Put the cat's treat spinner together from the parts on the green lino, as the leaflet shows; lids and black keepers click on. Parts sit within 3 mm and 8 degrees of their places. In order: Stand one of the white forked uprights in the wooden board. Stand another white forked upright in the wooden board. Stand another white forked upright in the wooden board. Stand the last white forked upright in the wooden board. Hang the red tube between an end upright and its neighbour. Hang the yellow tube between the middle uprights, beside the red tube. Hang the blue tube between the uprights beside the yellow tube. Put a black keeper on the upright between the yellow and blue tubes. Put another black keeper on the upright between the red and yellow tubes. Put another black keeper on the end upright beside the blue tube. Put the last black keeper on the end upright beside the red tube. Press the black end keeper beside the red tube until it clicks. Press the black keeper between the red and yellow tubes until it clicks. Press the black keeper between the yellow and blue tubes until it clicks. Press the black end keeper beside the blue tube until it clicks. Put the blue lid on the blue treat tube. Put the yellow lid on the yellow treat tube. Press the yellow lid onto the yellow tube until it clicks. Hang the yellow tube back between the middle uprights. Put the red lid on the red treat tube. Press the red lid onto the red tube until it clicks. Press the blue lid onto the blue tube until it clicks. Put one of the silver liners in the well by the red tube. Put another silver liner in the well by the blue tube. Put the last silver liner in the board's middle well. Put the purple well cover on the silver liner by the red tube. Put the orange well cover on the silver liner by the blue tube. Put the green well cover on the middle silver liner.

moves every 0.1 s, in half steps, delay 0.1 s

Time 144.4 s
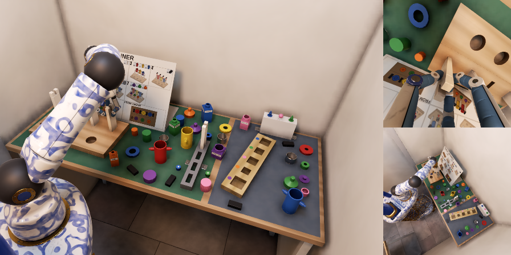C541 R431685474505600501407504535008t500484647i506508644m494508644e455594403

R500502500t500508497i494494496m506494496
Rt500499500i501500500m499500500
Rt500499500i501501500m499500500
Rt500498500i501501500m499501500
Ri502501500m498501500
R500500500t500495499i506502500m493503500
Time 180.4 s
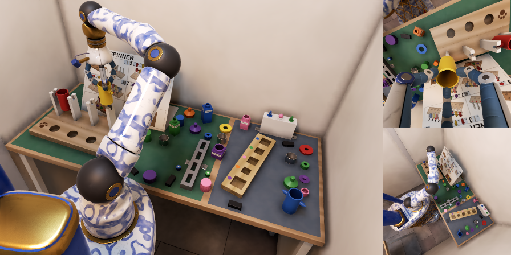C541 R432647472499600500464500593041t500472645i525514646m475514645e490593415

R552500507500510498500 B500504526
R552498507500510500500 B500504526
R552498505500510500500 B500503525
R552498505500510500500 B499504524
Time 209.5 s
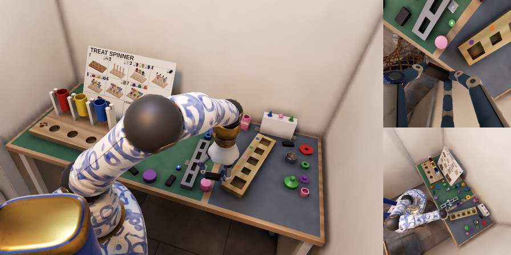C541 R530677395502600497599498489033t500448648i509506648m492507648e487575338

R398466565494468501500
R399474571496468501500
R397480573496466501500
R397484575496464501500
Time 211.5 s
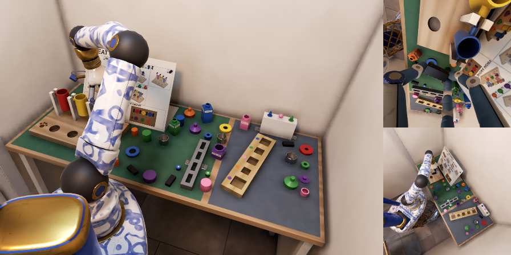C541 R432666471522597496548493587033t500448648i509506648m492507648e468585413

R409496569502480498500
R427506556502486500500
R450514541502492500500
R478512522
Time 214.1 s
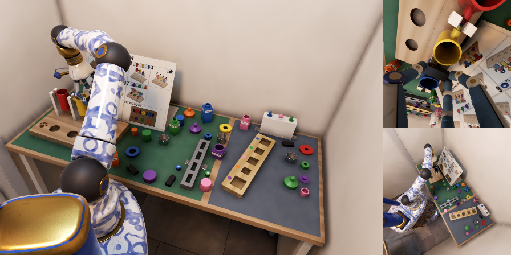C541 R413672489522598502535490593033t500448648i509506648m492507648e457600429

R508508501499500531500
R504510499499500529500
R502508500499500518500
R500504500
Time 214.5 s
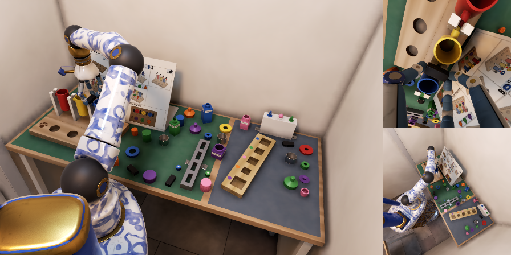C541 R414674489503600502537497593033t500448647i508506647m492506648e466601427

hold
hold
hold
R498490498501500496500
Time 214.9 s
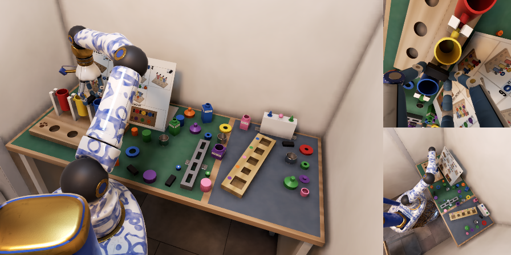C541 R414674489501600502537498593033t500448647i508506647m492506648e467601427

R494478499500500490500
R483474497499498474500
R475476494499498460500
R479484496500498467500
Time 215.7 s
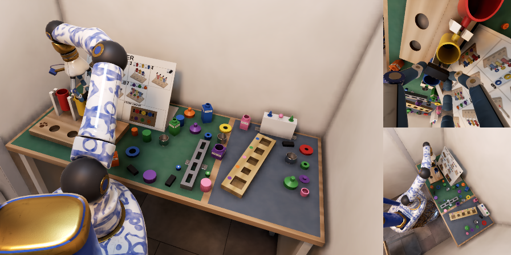C541 R411668488524597502534489593033t500448647i508506648m492506648e452599429

R500500500
hold
hold
hold
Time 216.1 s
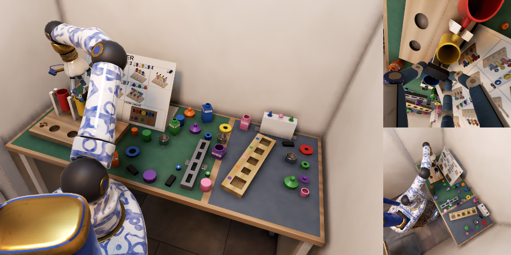C541 R410668488525597503534489593033t500448647i508506648m492506648e452599429

hold
hold
hold
hold
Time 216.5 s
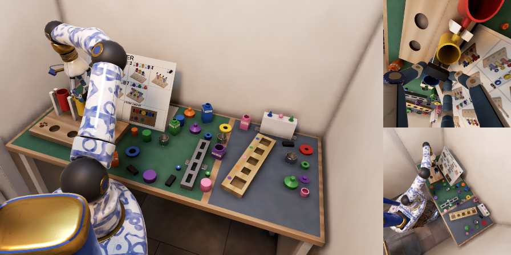C541 R410668488525597503534489593033t500448647i508506648m492506648e452599429

hold
R506504501498500500500
R513508502496502499500
R511510502
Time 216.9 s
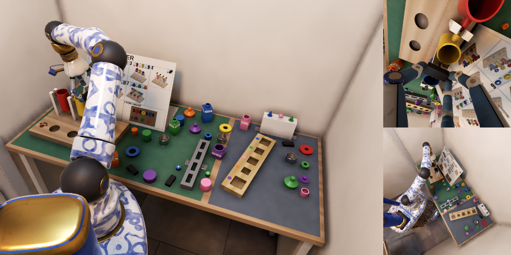C541 R411668488525597502534489593033t500448647i508506648m492506648e452599429

R504510501500500500500
R500512500
R500512500
R500510500
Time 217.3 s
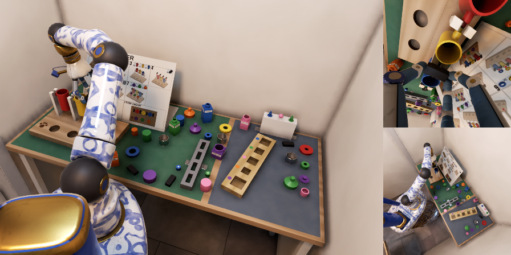C541 R412671488525597501535490593033t500448647i508506648m492506648e453600430

R502506500
R506502501
R509500505
R507500503500500502500
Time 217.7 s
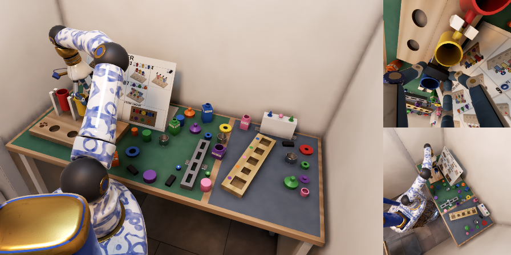C541 R413672488525597501534490593033t500448647i508506648m492506648e453600430

R504502501499500506500
R506504501501500516500
R508506501500500524500
R506508499501500530500
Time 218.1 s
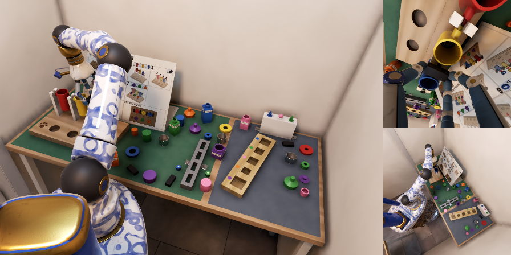C541 R414673489518598501535492593033t500448647i508506648m492506648e459600429

R502510500501500528500
R502508500499500518500
R502502500499500508500
hold
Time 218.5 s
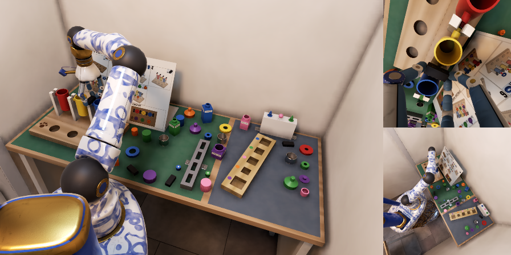C541 R414674489502600501536498593033t500448647i508506648m492506648e466601428

hold
Rt500491499i502501500m498501500
R500500500
Rt500491499i503502500
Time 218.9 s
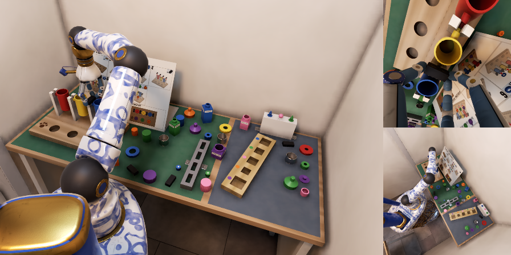C541 R414674489501600502536498593035t500444647i509506647m491506647e467601427

Rt500492499i502501500m498501500
Rt500495500
hold
Rt500498500i501500499m499499499
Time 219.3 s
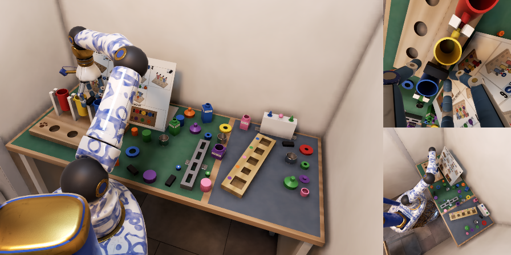C541 R414674489501600502536498593044t500435646i511507647m490507647e467601427

Rt500498500
hold
hold
Rt500499500
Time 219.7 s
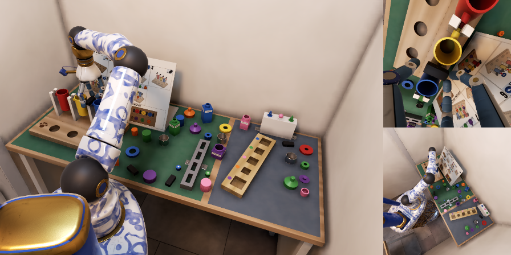C541 R414674489501600502536498593046t500433646i511507646m489507647e467601427

hold
hold
R500486500t500502500
R500472500500496500500
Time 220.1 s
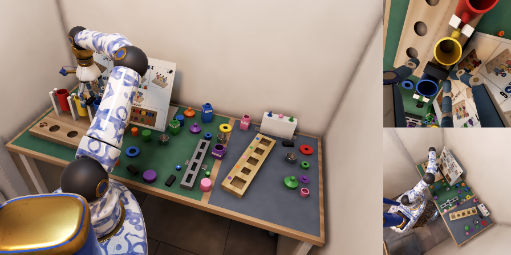C541 R414674489501600501536498593047t500432646i512507646m489506646e467601427

R500466498500476500500
R500468500500452500500
R500470500500438500500
R500472500500438500500
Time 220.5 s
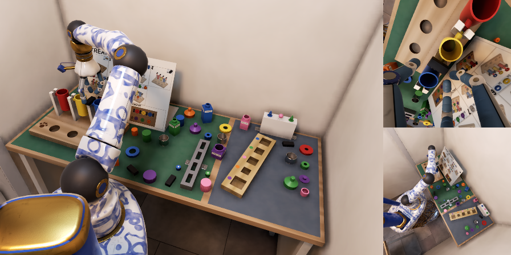C541 R414668489501600502520498598046t500434646i512507646m489506646e467600427

R500482500500460500500
hold
hold
hold
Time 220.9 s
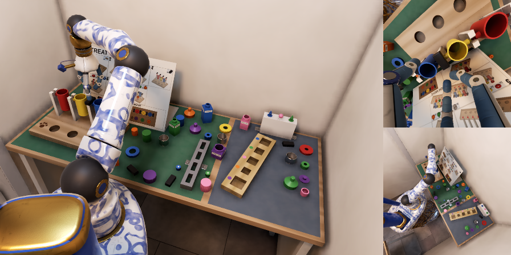C541 R414664489500600502490498600046t500434646i512507646m489506646e468601427

hold
B500498499
B499493495
B497485489
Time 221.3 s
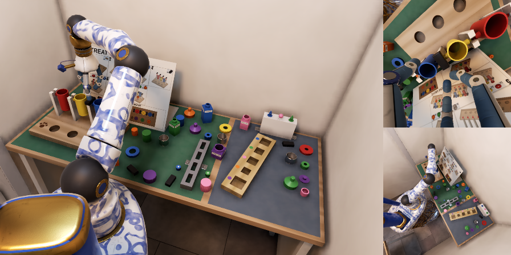C541 R414665489500600502491498600046t500434646i512507646m489506646e468601427

B495477483
R504500499500500500500 B494470478
R502500500 B492463473
B491458468
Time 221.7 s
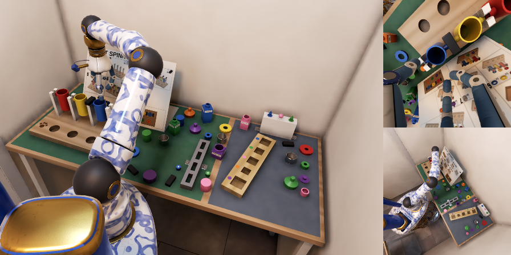C541 R429665489500600502495498600046t500434646i512507646m489506646e480601425

B490453465
B489450462
B488446460
B488445459
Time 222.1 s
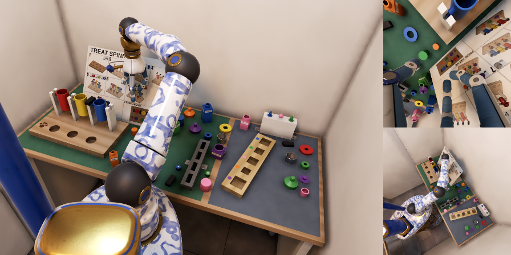C541 R468665488500600501506499600046t500434646i512507646m489506646e515601417

B488444458
B488444458
B488446460
B488449462
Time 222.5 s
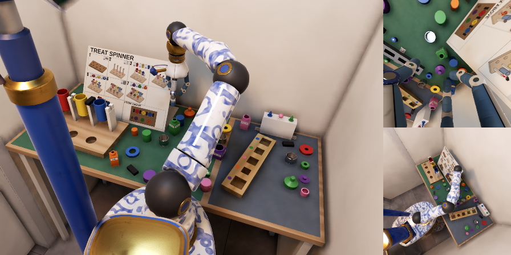C541 R504665483501600501517499599046t500434646i512507646m489506646e539601409

B489453465
B491457468
B493462472
B494468476
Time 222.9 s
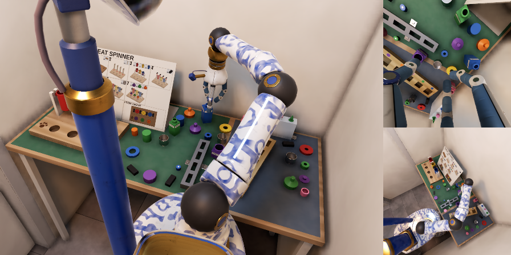C541 R542665472501600501528499596046t500434646i512507646m489506646e571601394

B495475482
B496483487
B498491493
hold
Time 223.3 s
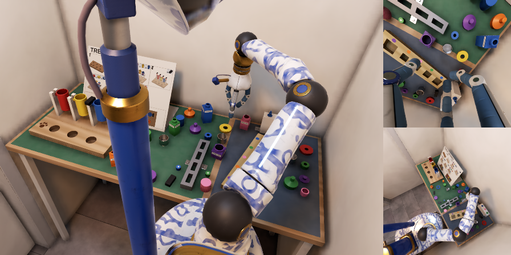C541 R557665467501600501532499595046t500434646i512507646m489506646e580601389

hold
hold
hold
hold
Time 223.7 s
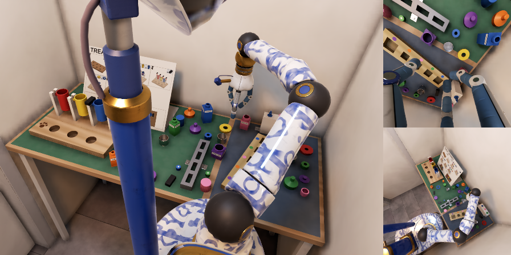C541 R558665467501600501533499594046t500434646i512507646m489506646e581601388

hold
hold
hold
hold
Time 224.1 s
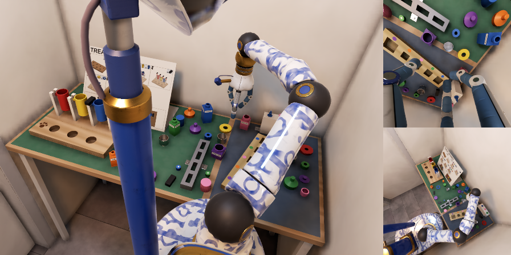C541 R558665467501600501533499594046t500434646i512507646m489506646e581601388

hold
R520510498500488500500
R542522499500472500500
R562532497500456500500
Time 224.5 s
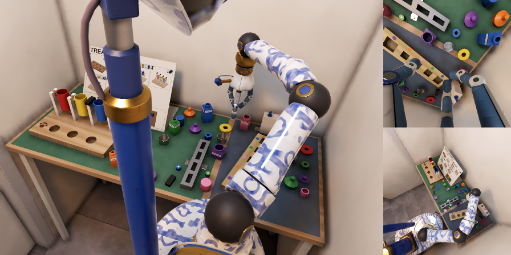C541 R559665467501600501530498595046t500434646i512507646m489506646e582601388

R571536498500444500500
R569536498500436500500
R564534497500434498500
R560532497500434498500
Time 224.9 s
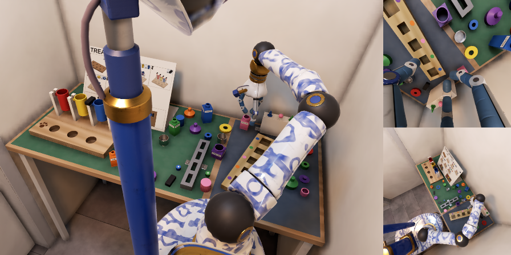C541 R574673466499600501487499599046t500434646i512507646m489506646e590610385

R557530498500434498500
R557530498500434498500
R557528498500434498500
R556528496500434498500
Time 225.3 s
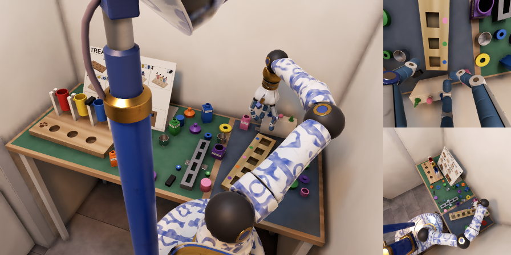C541 R585679465499600501448499585046t500434646i512507646m489506646e594615384

R556530496500434498500
R559530498502434498500
R561532499502434498500e510518496
R569536498500434498500e504516501
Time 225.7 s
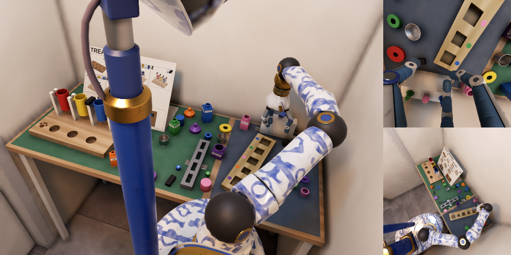C541 R596685465499600500415499552046t500434646i512507646m489506646e597621383

R573540497500438498500e503518504
R562542497502452498500e505518503
R546540498502470498500
R526528499500486498500
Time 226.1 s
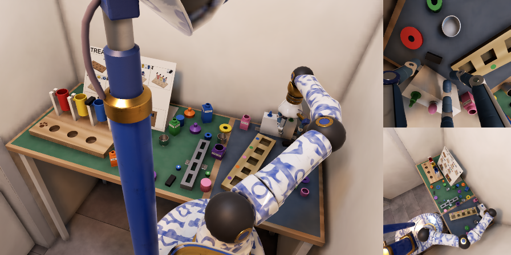C541 R610694464499600500401499512046t500434646i512507646m489506646e598625384

hold
R500502500
hold
hold
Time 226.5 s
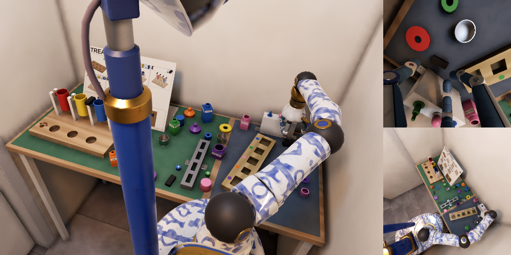C541 R614697464500600500400500506046t500434646i512507646m489506646e598627385

hold
hold
R496518501502498500500t500499500e502498498
R494536501t500498500e500500500
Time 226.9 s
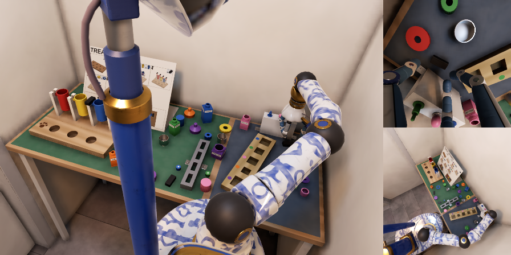C541 R614698464500600500400500506046t500434646i512507646m489506646e598627384

R496548499e502510502
R498550498e503516504
R498542500e503518504
R498528500
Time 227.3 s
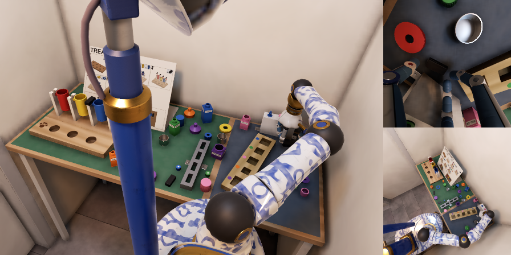C541 R613708464500600500400500505047t500432646i512507646m489506646e599630385

R500512500
hold
R500500500
hold
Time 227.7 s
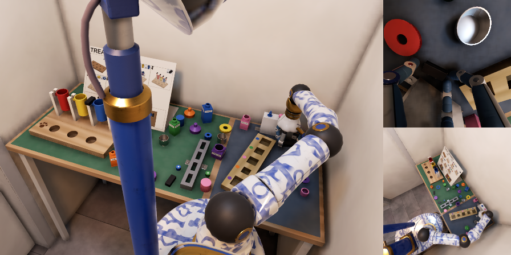C541 R613710464500600500400500505047t500432646i512507646m489506646e599631385

hold
hold
hold
Rt500508500i498498500m503499500
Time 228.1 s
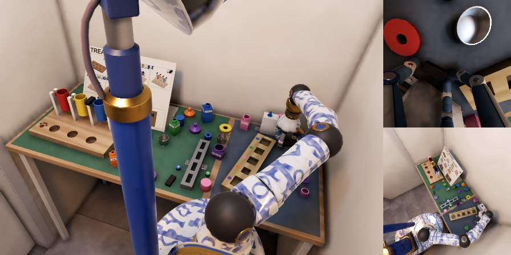C541 R612710464500600500400500505047t500432646i512507646m489506646e599631385

Rt500510501
Rt500510501
Rt500510500i497498500m502498500
Rt500510500m502498500
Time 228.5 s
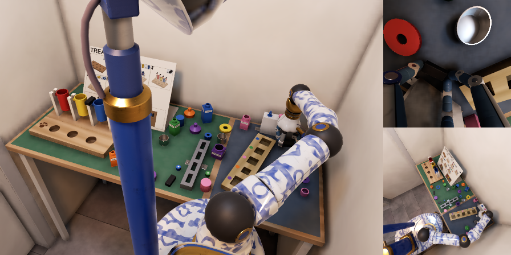C541 R612710464500600500400500505038t500441647i510506646m491506647e599631385

Rt500510500i497499500
Rt500510500i498498500m503498500
Rt500511499m503496499
Ri499495499m502495498
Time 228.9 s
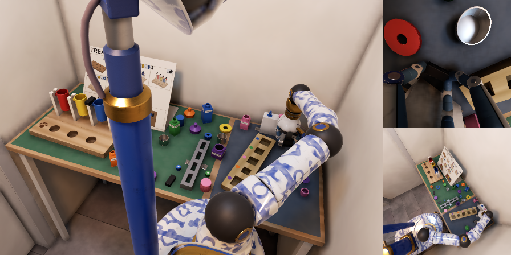C541 R612710464500600500400500505033t500447647i508507647m492506648e599631385

Ri498494498m503493497
Ri497493497
Ri497493497
hold
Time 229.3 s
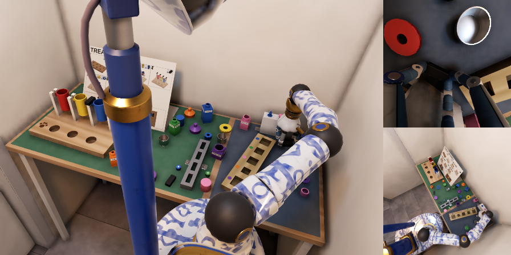C541 R612710464500600500400500505032t500448647i508506648m492506647e599631385

hold
hold
R500482500
R496462499500504500500
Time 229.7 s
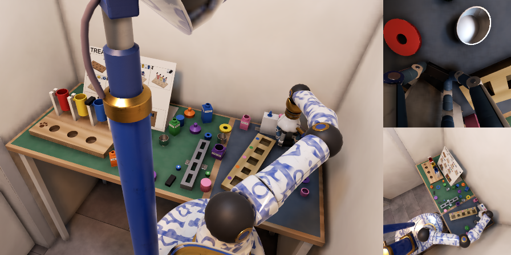C541 R612710464500600500400500505032t500448647i508506647m492506647e599630385

R479436498502518502500
R459420497504536501500
R440420496504552501500
R426430497504562501500
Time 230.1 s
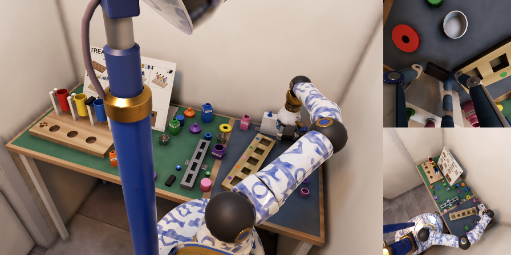C541 R608699464500600502402500518032t500448647i508506647m492506647e599623383

R424440497506568501500
R426444497506570501500
R430446496506570501500
R428448496506568499500
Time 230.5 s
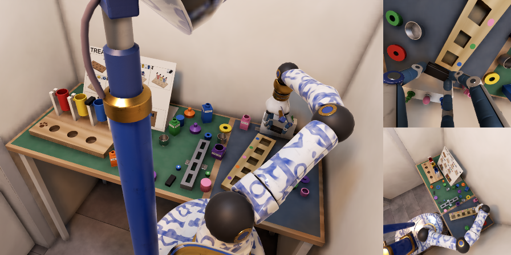C541 R592684463504600507424498565032t500448647i508506647m492506647e593606379

R428448496506568499500
R426444497506568497500
R420440498506568497500
R418440498504564497500
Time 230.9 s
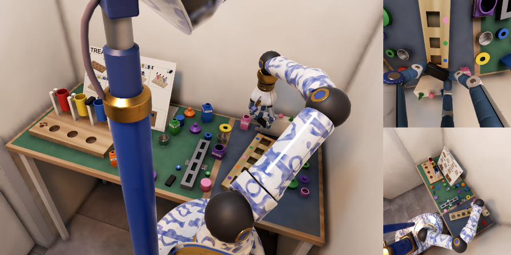C541 R577673463510599508464496593032t500448647i508506647m492506647e583594379

R429448498502550498500
R445460498500534498500
R469476499500516500500
hold
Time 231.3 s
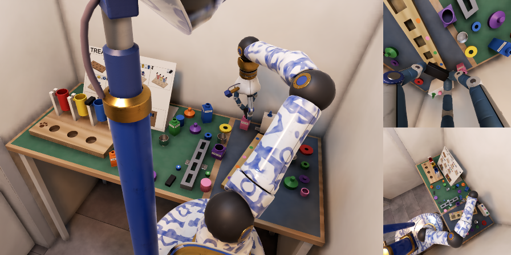C541 R564663462515599506495495600032t500448647i508506647m492506647e575588381

R500498500500500500500
hold
R500500500
hold
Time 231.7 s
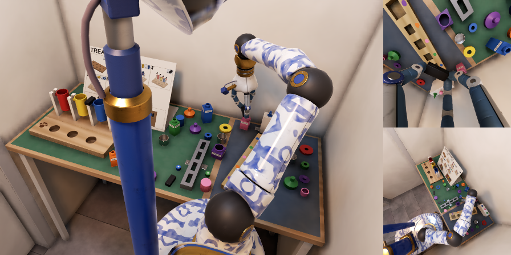C541 R563662462515599506496495600032t500448647i508506647m492506647e574588381

B500501501
B501505503
B502512506
B503519509
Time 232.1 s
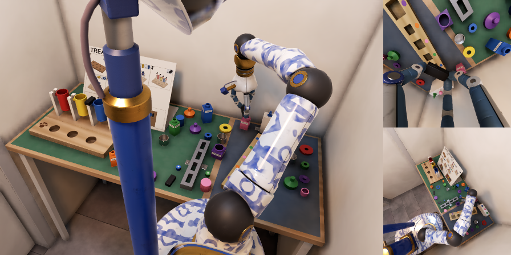C541 R562662463515599506495495600032t500448647i508506647m492506647e572588383

B503527513
B504533517
B505539520
B506545523
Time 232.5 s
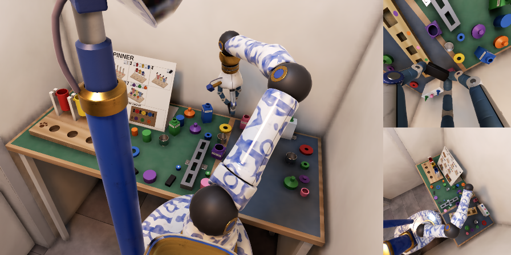C541 R548662468515599506492495600032t500448647i508506647m492506647e562588388

B506550525
B506555528
B507558529
B507561531
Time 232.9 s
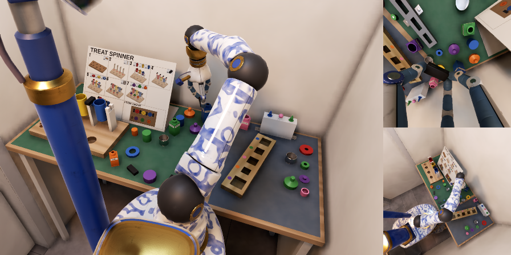C541 R514662479514599507484495599032t500448647i508506647m492506647e531588401

B508563532
B508565533
B508565533
B507564532
